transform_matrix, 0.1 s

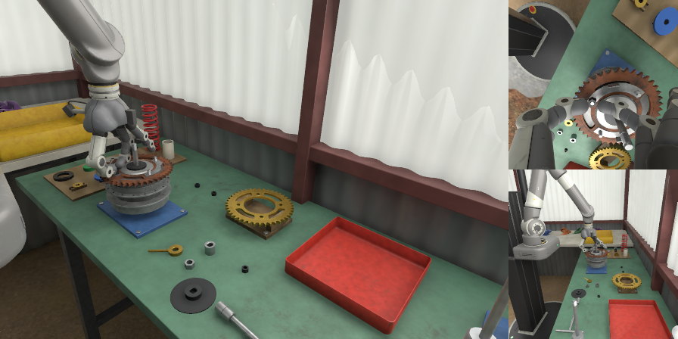R 379 163 881, 0 0 -100, 79 61 0, 13, tips 0 -20 158, 30 125 157, 0 17 160, -30 124 157. Base. Camera 140 -581 1243, 61 66 -44, 75 -66 5
matrix: -0.607 0.795 -0.005 0.379 0.795 0.607 -0.001 0.163 0.002 -0.004 -1.000 0.881; gripper: 0.013; thumb: 0.000 -0.020 0.158; index: 0.030 0.125 0.157; middle: 0.000 0.017 0.160; ring: -0.030 0.124 0.157
base: 0.000 0.000 0.000

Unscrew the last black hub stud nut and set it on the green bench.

matrix: -0.631 0.776 -0.005 0.379 0.776 0.631 -0.001 0.163 0.002 -0.005 -1.000 0.881; gripper: 0.000; thumb: 0.000 -0.014 0.158; index: 0.030 0.125 0.156; middle: 0.000 0.011 0.160; ring: -0.030 0.125 0.158
